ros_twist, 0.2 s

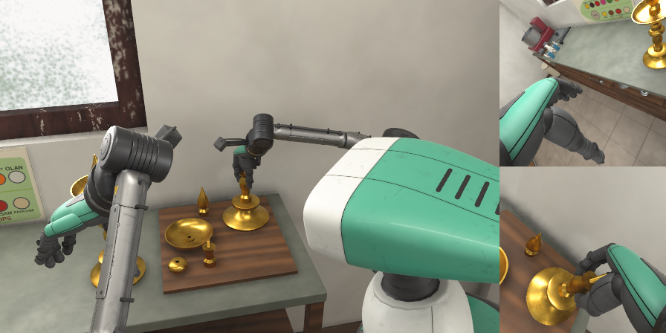R 529 -464 919, -1 0 -100, 64 -77 -1, 26, tips 9 26 123, 24 66 125, 7 69 125, -10 41 58, -21 40 52. L 520 134 1137, 0 0 -100, -100 0 0, 96, tips 15 12 123, 21 -106 124, 4 -106 125, -13 -107 122, -28 -104 102. Base. Camera 143 514 1568, 31 -81 -50, -94 -35 -1

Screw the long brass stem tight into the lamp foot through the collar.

right_twist: {linear: {x: 0.001, y: 0.000, z: 0.000}, angular: {x: 0.00, y: -0.02, z: -0.18}}
right_gripper: {position: 0.011}
right_thumb: {thumb_x: 0.012, thumb_y: 0.007, thumb_z: -0.005}
right_index: {index_x: 0.000, index_y: 0.000, index_z: 0.000}
right_middle: {middle_x: 0.000, middle_y: 0.000, middle_z: 0.000}
right_ring: {ring_x: -0.005, ring_y: 0.001, ring_z: -0.006}
right_little: {little_x: 0.000, little_y: 0.000, little_z: 0.000}
left_twist: {linear: {x: 0.000, y: 0.000, z: 0.000}, angular: {x: 0.00, y: 0.00, z: 0.00}}
left_gripper: {position: 0.096}
left_thumb: {thumb_x: 0.000, thumb_y: 0.000, thumb_z: 0.000}
left_index: {index_x: 0.000, index_y: 0.000, index_z: 0.000}
left_middle: {middle_x: 0.000, middle_y: 0.000, middle_z: 0.000}
left_ring: {ring_x: 0.000, ring_y: 0.000, ring_z: 0.000}
left_little: {little_x: 0.000, little_y: 0.000, little_z: 0.000}
cmd_vel: {linear: {x: 0.000, y: 0.000}, angular: {z: 0.00}}
